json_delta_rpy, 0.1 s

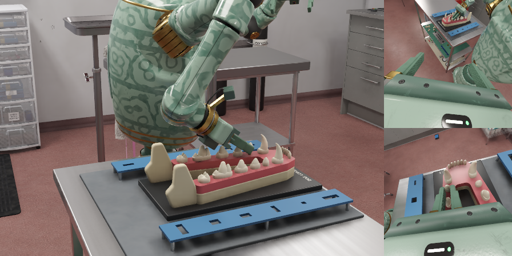R 261 -493 87, 73 36 -59, 43 -90 -2, 13. L 433 133 342, -18 -82 -54, -96 26 -8, 110. Base. Camera 184 -1660 531, -4 95 -32, 100 4 1

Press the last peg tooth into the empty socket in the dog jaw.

{"right": {"position": {"x": -0.4, "y": 0.1, "z": -0.4}, "grip": 0.00}}
